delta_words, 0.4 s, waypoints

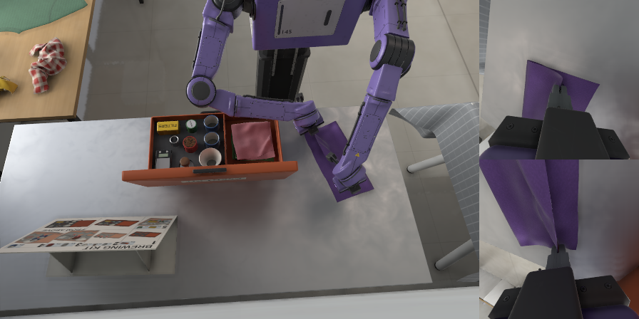R 264 1085 602, 30 92 24, -85 37 -36, 2. L 379 1088 373, 30 95 10, -87 32 -37, 2. Base. Camera 1111, -1 92 40, 100 1 0

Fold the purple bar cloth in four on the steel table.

R right 0 open 18 L right 0 tipaway 0 open 18
